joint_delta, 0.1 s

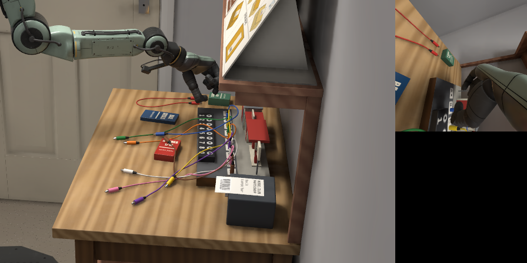R joints -10 8 82 5 -36 -53, 690 104 87, 50 -33 -80, 65 76 9, 22, tips 23 27 129, 23 84 131, 8 53 89, -13 48 79. Torso joints 794. Camera 402 -1720 866, 12 89 -44, 99 -11 5

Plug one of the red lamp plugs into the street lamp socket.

R486521510470410673499t500500500i500500499m500500500r500500500
